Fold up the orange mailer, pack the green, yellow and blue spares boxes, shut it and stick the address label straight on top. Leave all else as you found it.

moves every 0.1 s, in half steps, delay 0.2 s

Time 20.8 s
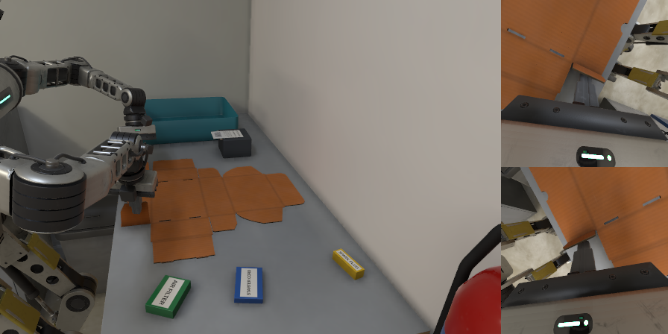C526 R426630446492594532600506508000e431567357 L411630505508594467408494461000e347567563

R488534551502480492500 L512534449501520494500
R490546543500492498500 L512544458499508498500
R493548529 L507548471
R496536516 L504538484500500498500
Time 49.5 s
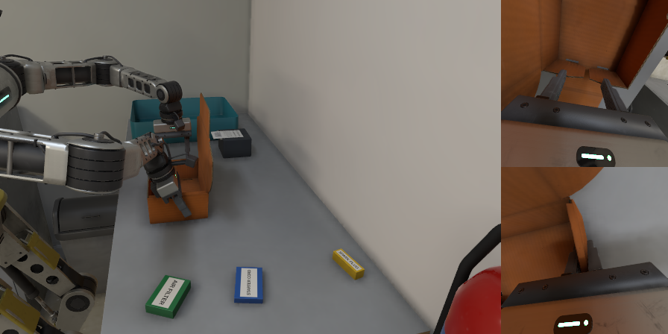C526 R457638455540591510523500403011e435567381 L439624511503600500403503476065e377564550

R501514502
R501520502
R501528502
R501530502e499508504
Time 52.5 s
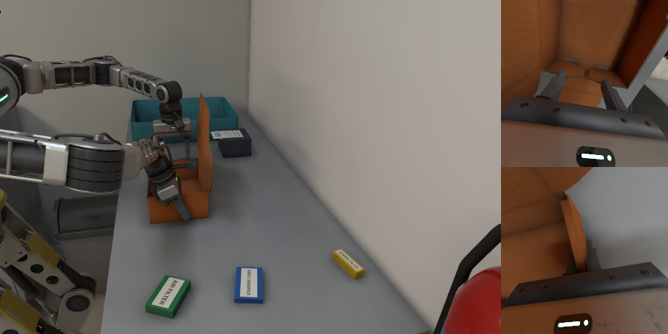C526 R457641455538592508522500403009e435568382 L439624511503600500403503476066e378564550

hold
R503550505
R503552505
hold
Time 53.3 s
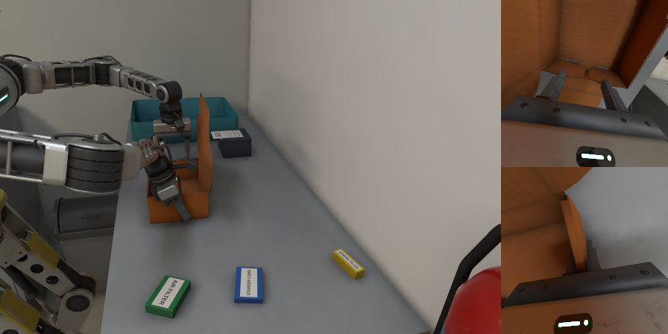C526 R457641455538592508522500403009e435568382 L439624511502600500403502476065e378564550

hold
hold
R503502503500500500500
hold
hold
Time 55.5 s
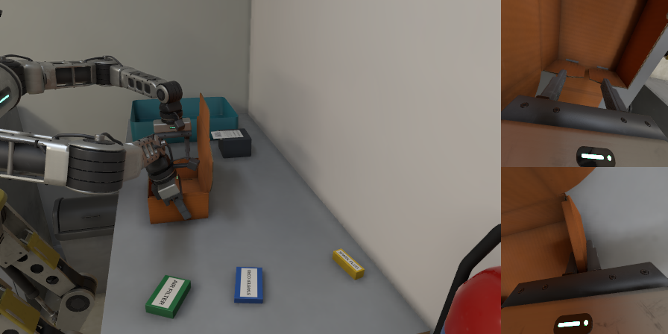C526 R457640455537593509523500403009e435568381 L439624511503600500403502476065e377564550

hold
R503542503501502496510 L498526493
R503572505501502494504 L499518485
R501576502501500496500 L499500485
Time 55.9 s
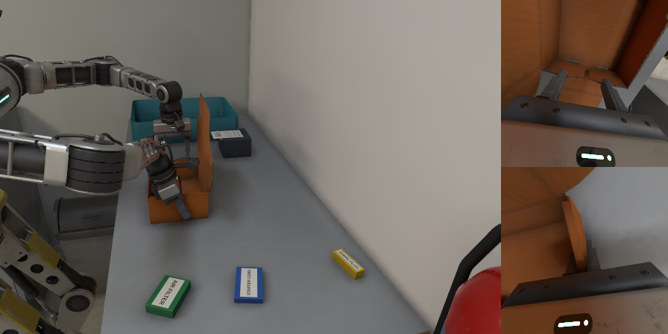C526 R457640455537593509523500403009e435569381 L439624511503600500403503476065e378564550

R505506503500500502500 L507506504500500502500
hold
L505506505
R502510500 L500506500500500500500
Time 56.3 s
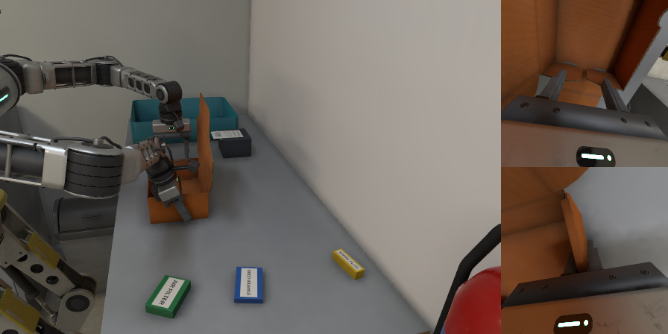C526 R457640456534593510523502403012e435569381 L440624510502600500403502476066e379564549

hold
hold
R500514500 L499498498
R500522500 L497488497
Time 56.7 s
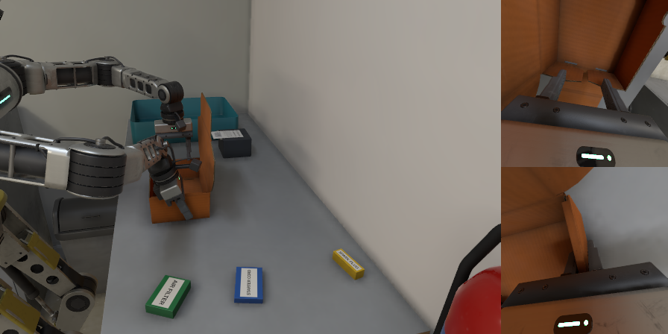C526 R458641456536593511523502403012e435570381 L440624510502600501403502476066e379564549

R500524500 L491476504500492500500
L484472515500480500500
L477480525498472500500
L472492530498466501500
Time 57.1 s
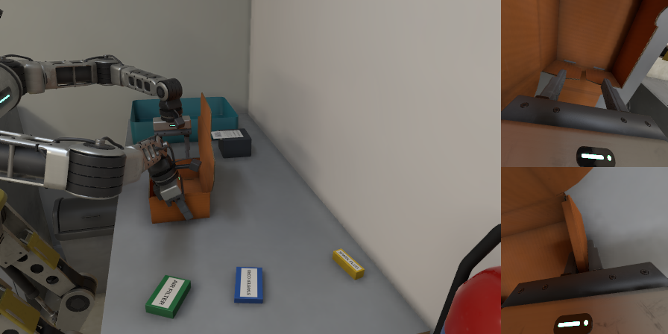C526 R458641456536593511523502403013e435570381 L438620510502600501404502472066e377562551

L471500534500464502500
L473506537500464502500
L476510540500464500500
R500524498 L484512541500464500492e470496515
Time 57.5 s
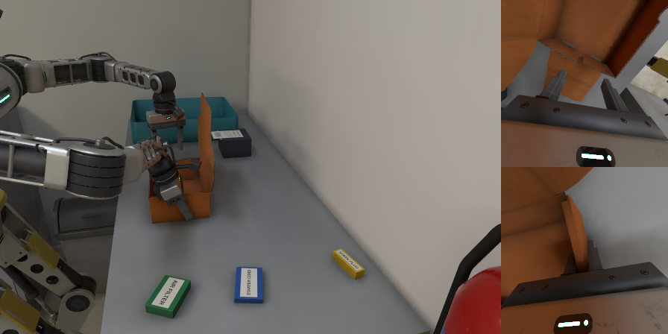C526 R458641456536593511523502403013e435570381 L431618517502600500414502449066e369562556

L490516543500464502500
L493518546500464502481
L496520544500464502500
L496518544500464500481
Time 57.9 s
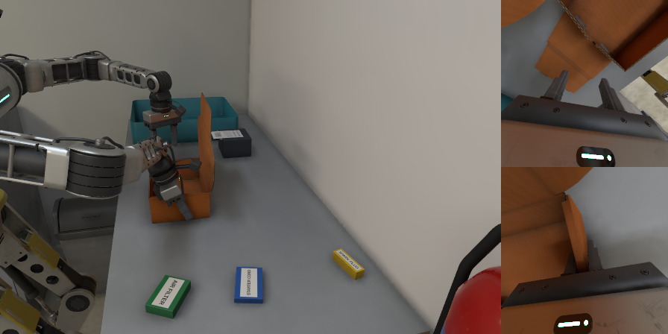C526 R458641456536593511523502403013e435570381 L428620526501600500432501427044e362562559

L496518544500464500500
L496518544500466500480
L496518544500466500500
L496518544500464500500
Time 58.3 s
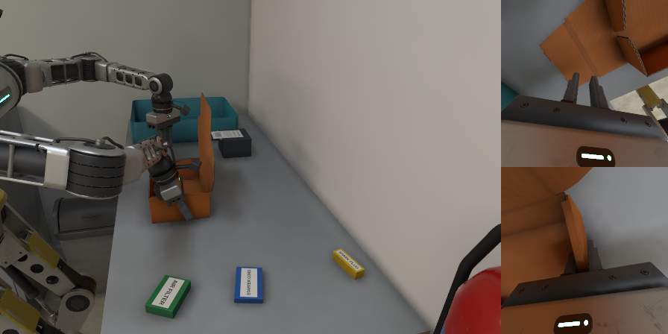C526 R458641456536593511523502403013e435570381 L426624536501600500454501411005e358563560

L496522544500464502500
L498526541500464502500
L504530536500464500500
L509534533500464500500
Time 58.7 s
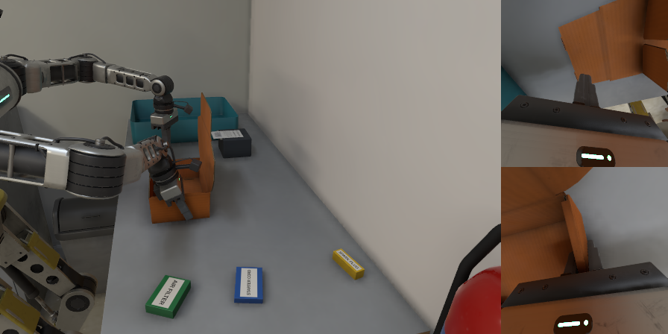C526 R458641456536593511523502403013e435570381 L425628546500600500480500402000e355565561

L509538529500464500500
L510538525500466500500e509506496
L511534521500470500500
L512528519500474500500
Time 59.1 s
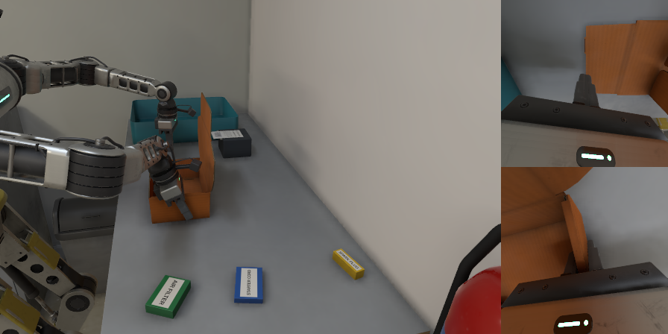C526 R458641456536593511523502403013e435570381 L426636552500600500508500400000e356567561

L507520512500484500500
hold
hold
hold
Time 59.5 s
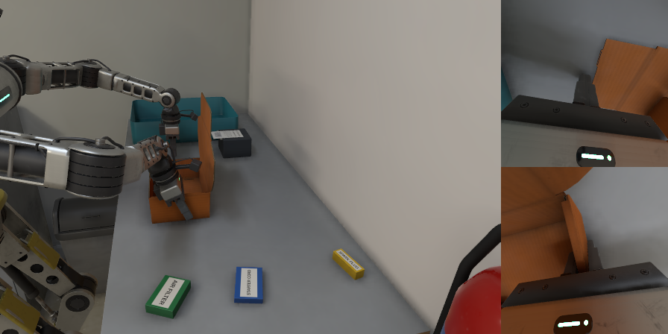C526 R458641456536593511523502403013e435570381 L428641556500600500524500403000e358568560

hold
L500502500
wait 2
L502510499
L502516499500498502500
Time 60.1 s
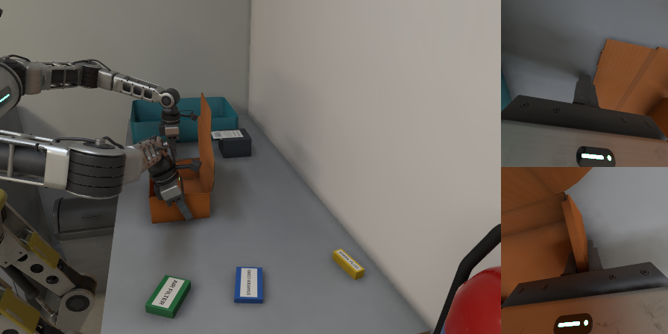C526 R458641456536593511523502403013e435570381 L427640556501600500523500403000e358568560

L502518500
L502514499
L505510489
L507510481
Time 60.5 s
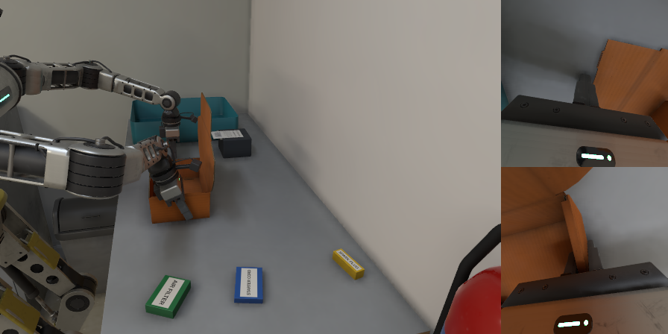C526 R458641456536593511523502403013e435570381 L427643555500600500524500403000e358569560

L508510475
L508510475
L507506481
L506500485
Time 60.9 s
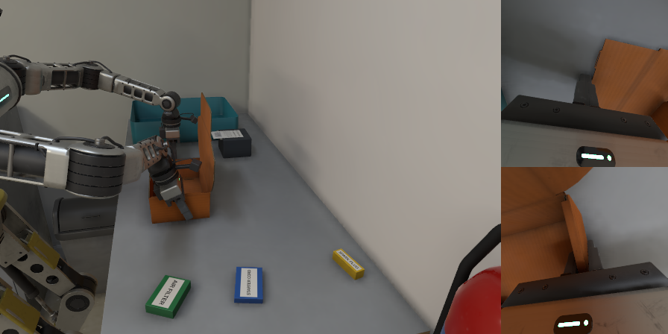C526 R458641456536593511523502403013e435570381 L428643553500600501525501403000e359569559

L505492487
L506482485494502499500
L507468481484502496500
L508458475475502494500
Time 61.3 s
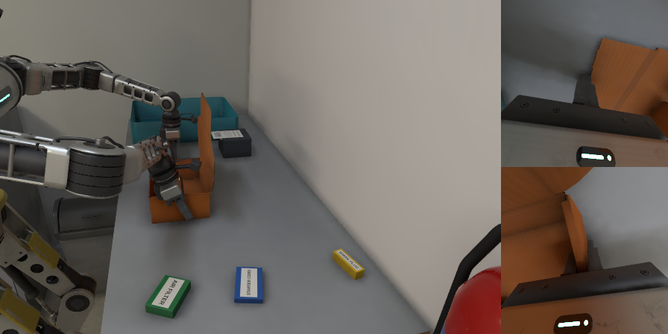C526 R458641456536593510523502403013e435570381 L428642553500600501525501403000e359569559

L510456467471502493500
L510462467471502493500
L505490489
L498520516494500501500
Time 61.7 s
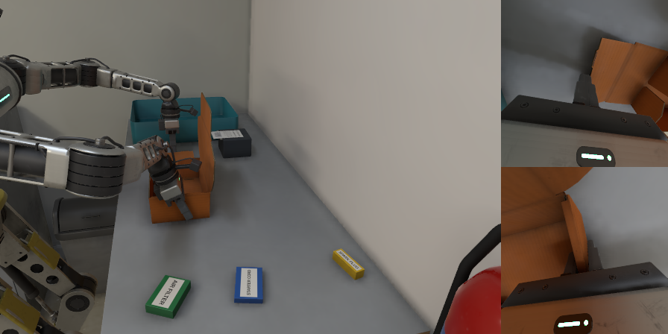C526 R458641456536593510523502403013e435570381 L429632550504599486524485404000e356567561

L495536530500500502500
L495542528502500500500
R500524500 L495544519e502506499
L498542508502500500500
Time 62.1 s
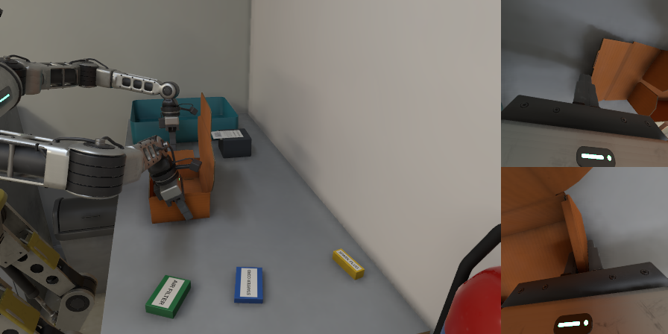C526 R458641456536593511523502403013e435570381 L428636553504598481524481405000e355569561

L503524497
L505506489
L506486483488500497500
L507468479479500495500
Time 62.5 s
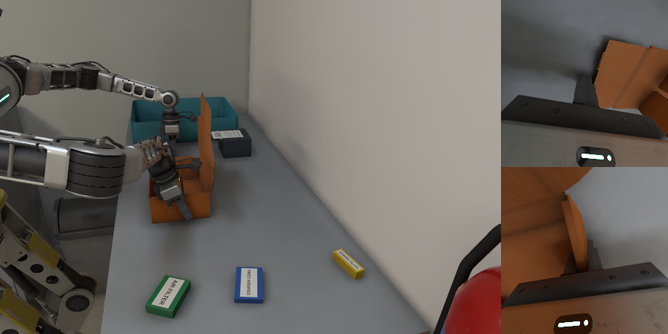C526 R458641456536593510523502403013e435570381 L428642554504598483524482405000e356570560

R500524498 L508462477473500493500
L509468469471500493500
L512484460471502493500
L517498448469502493500
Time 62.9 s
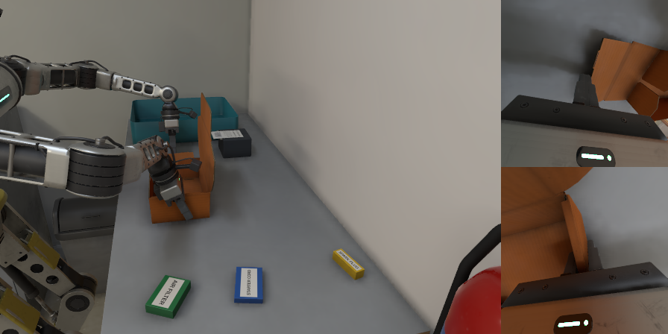C526 R458641456536593510523502403013e435570381 L429636551508594468523467409000e354569561

L520506443467498490500
L519500445470496487500
L520482451476492482500
L527468447478488478520
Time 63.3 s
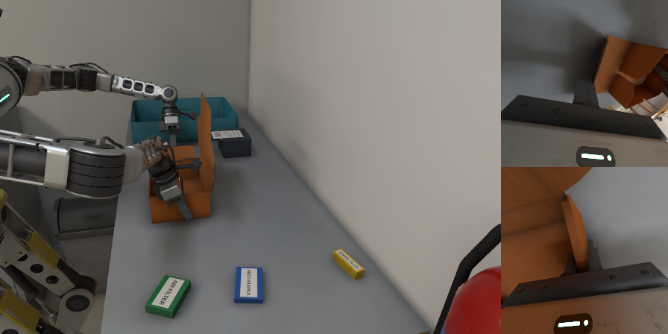C526 R458641456536593510523502403013e435570381 L431634541515584448521445419000e353573561

L532460444483486475500
L528464459490482475540
L528480461493480476535e471492508
L529494458497480479526
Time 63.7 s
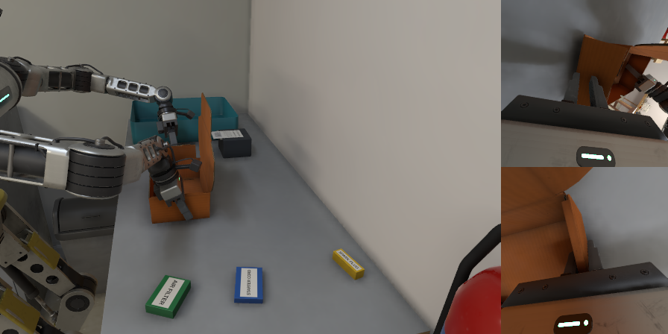C526 R458641456536593510523502403013e435570381 L436627531533573440518433428035e347573562

R500524502 L528504451500482482500
L527510447504484484500
L517510463502490492500
L507506487
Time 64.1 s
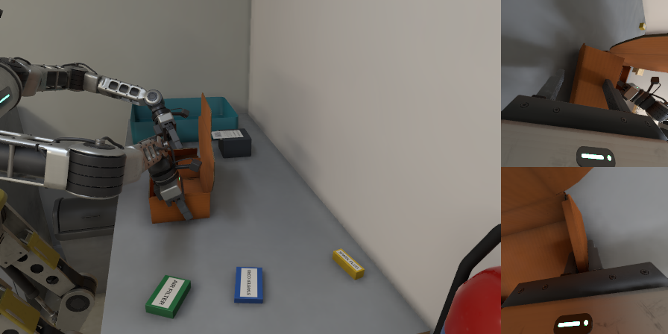C526 R458641456536593510523502403013e435570381 L441625521552565445517429432072e344572563

hold
hold
R500524500 L509502478516500504491
L517502457531502507478
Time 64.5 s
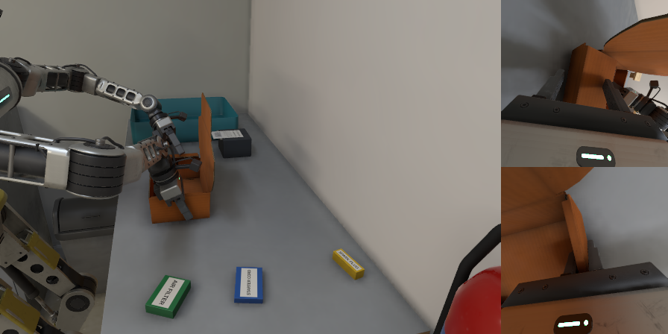C526 R458641456536593510523502403013e435570381 L443625518555564446517429432072e345573562

L517500457537502509500
L511504470537500509496
L508512483535500508500
L505518495535500510495
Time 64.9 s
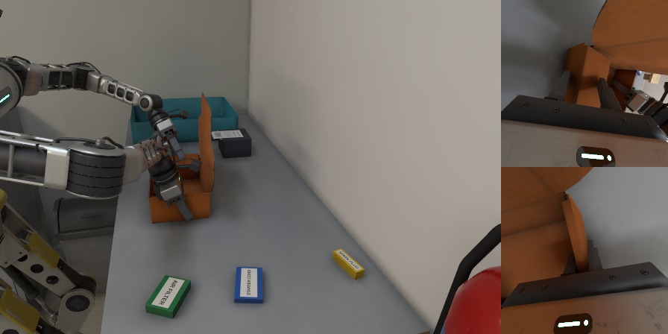C526 R458641456536593510523502403013e435570381 L445625510551577461519446418047e354570561

L502528499536500511500e545494484
L502534499535500508494e545496482
L501540502533500508500
R500524500 L502540500533500510493
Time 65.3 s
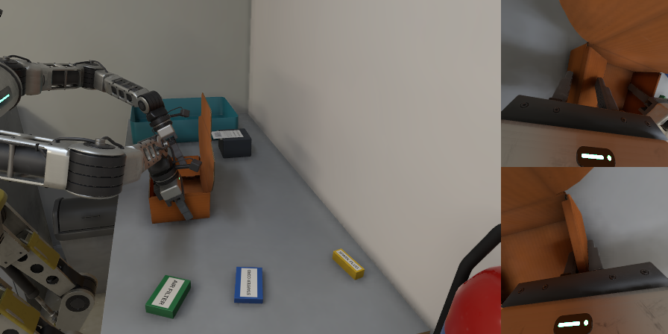C526 R458641456536593510523502403013e435570381 L445628510546588485523473407037e363568558

L501534504529500509500
L500530502521502507496
L499524506511502505500
L498520508501500504490
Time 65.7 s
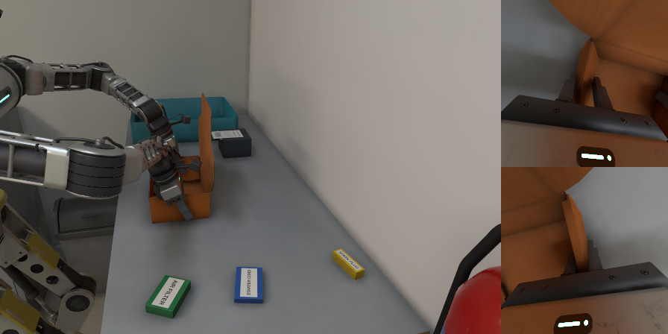C526 R458641456536593510523502403013e435570381 L445634511541591507524497403027e371570553

L497520512499500504490
L498522508500500502490
L498522508500500502500
hold
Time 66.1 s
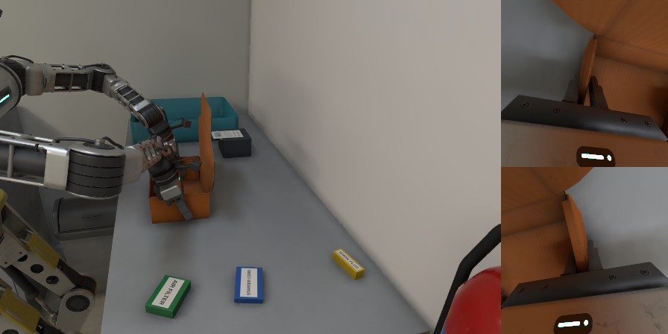C526 R458641456536593510523502403013e435570381 L445636512540591510524500403013e371570554

hold
hold
hold
hold
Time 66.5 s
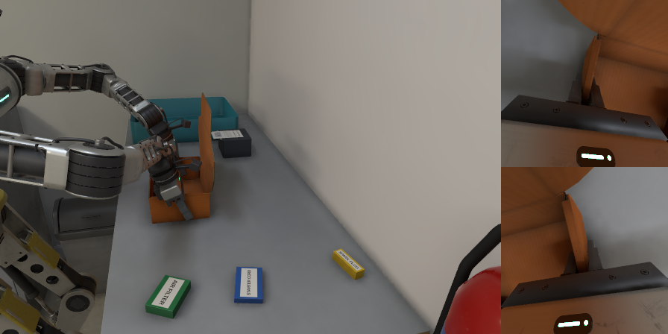C526 R458641456536593510523502403013e435570381 L445637513541591510524500403010e371570554

hold
hold
hold
hold
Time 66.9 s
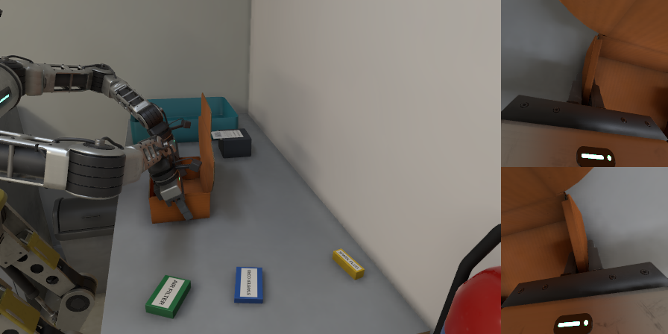C526 R458641456536593510523502403013e435570381 L445637513541591510524500403010e371570554

hold
hold
hold
hold
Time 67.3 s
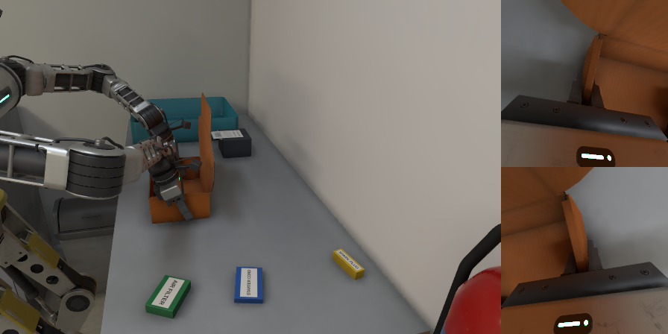C526 R458641456536593510523502403013e435570381 L445637513540591510524500403010e371570554

L499516498
L499520498
L499524498
L499528498
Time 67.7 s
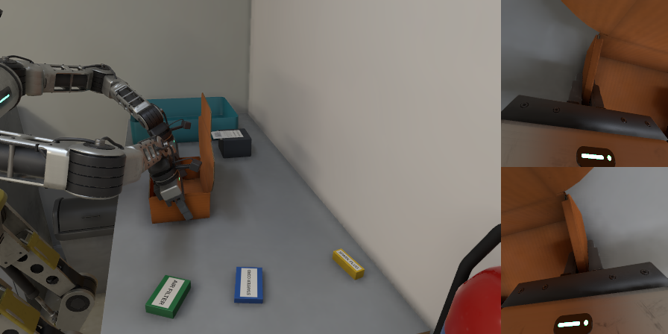C526 R458641456536593510523502403013e435570381 L445638513540591510524500403010e371571553

L499532498
L499536498
L499536498
hold
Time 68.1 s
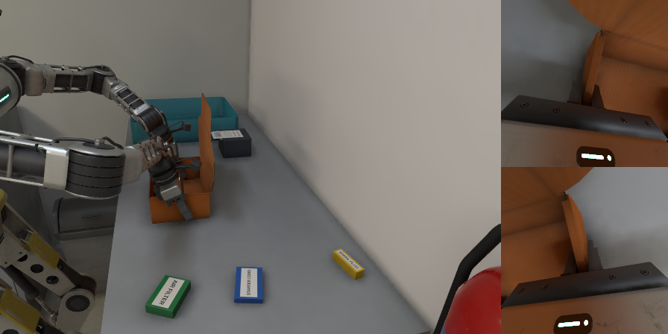C526 R458641456536593510523502403013e435570381 L445639513540591510524500403010e371572553

hold
L500532498
hold
L500532498
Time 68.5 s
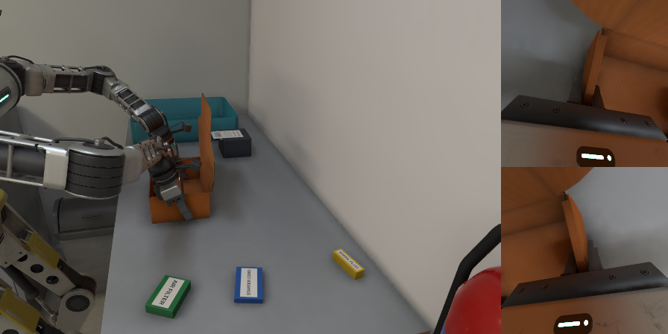C526 R458641456536593510523502403013e435570381 L445640513539591510524500403010e371572553

L500538498
L500544498
L500550498
L500552498
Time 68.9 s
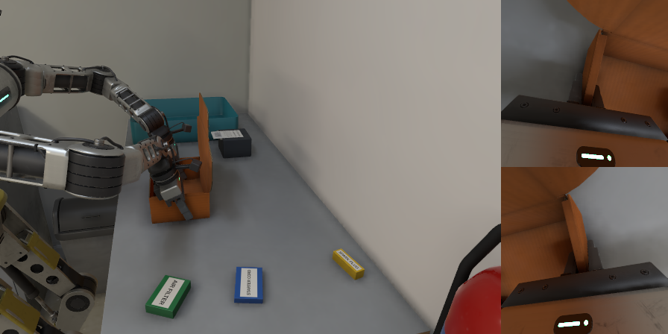C526 R458641456536593510523502403013e435570381 L445640513539591510524500403010e371572553

hold
hold
L502554499
L502556499
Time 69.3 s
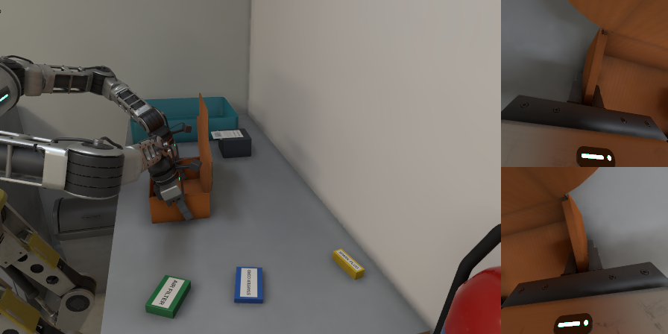C526 R458641456536593511523502403013e435570381 L445640513539592510524500403010e371572553

hold
hold
hold
hold
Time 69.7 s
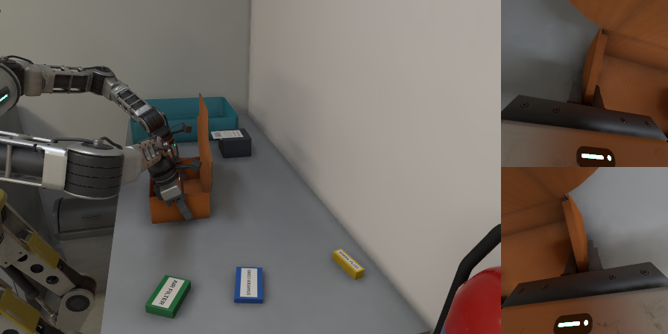C526 R458641456536593511523502403013e435570381 L445640513538592510524500403010e371572553

hold
L502556499499502498505
hold
hold
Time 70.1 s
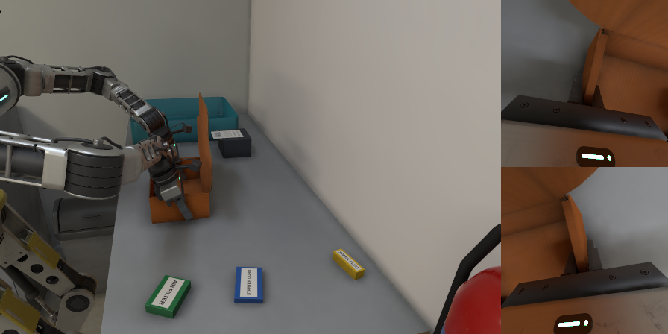C526 R458641456536593511523502403013e435570381 L445641513538592510524500403010e371572553

hold
hold
hold
L503554505
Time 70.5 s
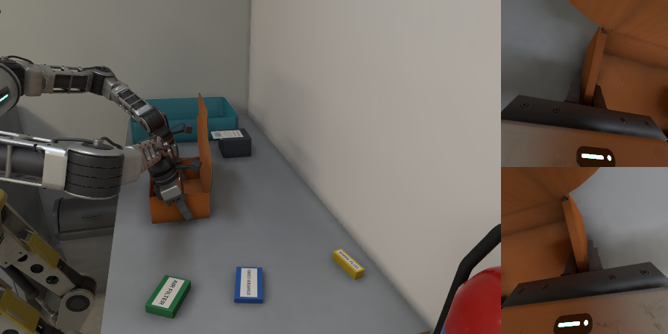C526 R458641456536593511523502403013e435570381 L445641512538592507523498403015e371572553

L503556505
hold
hold
L503558505
hold
hold
L503558505503498495492
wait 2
L504558501501500494500
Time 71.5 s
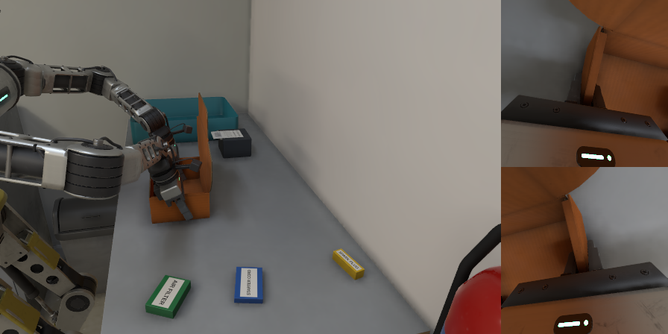C526 R458641456536593511523502403013e435570381 L444641512537592508524499403009e371572553

L504558501501500494497
hold
hold
L504558501501500494495
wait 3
L504554501
L504550501
L504544501
L503536503
L503530503
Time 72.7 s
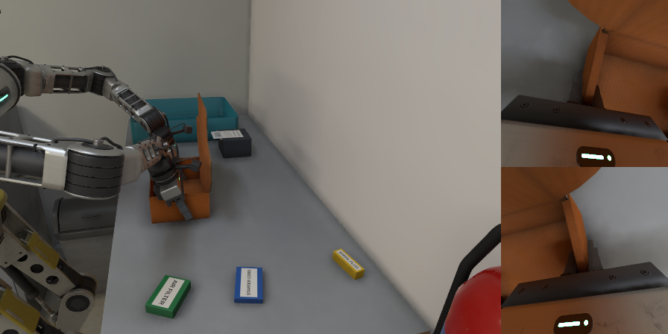C526 R458641456536593511523502403013e435570381 L444641512537592509523500403009e371572553

L503524503e496504501
R500524502 L503520505
L503516505
L503514505
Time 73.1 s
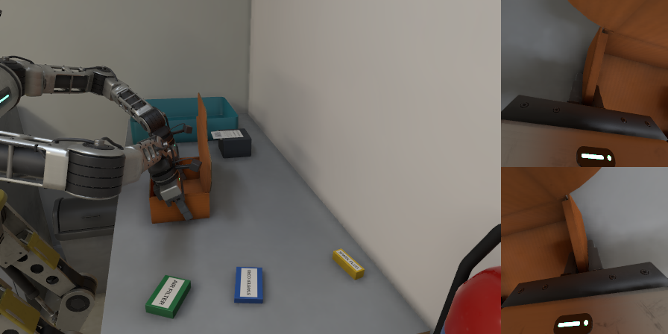C526 R458641456536593510523502403013e435570381 L444641513537592509523500403009e371571553

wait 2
L502524507
L502534509
R500524500 L502546509
L502554511501500494510
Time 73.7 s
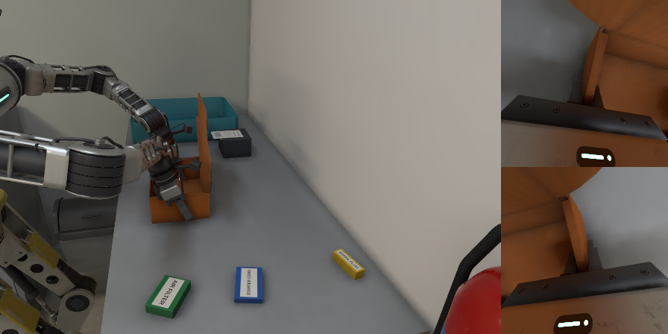C526 R458641456536593510523502403013e435570381 L444641513537592509523500403009e371571553

L502556511501500494504
hold
hold
hold
